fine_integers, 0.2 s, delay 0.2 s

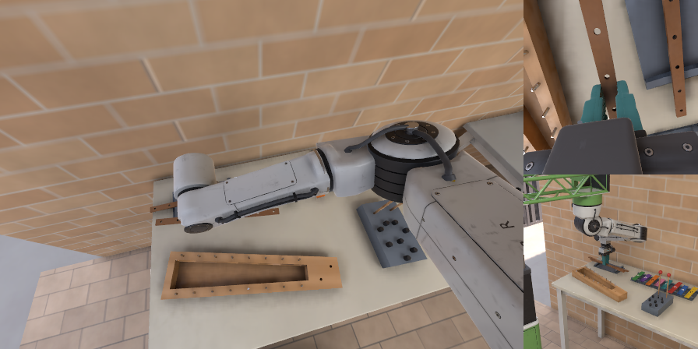R 689 333 873, 0 0 -100, 99 15 0, 17. Base. Camera 509 199 1422, 51 3 -86, 5 -100 0
68944,33301,87266,20476,23771,33,1675,0,0,0

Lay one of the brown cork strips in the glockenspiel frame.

60713,27584,86861,21733,22694,26,0,-5,-5,-2
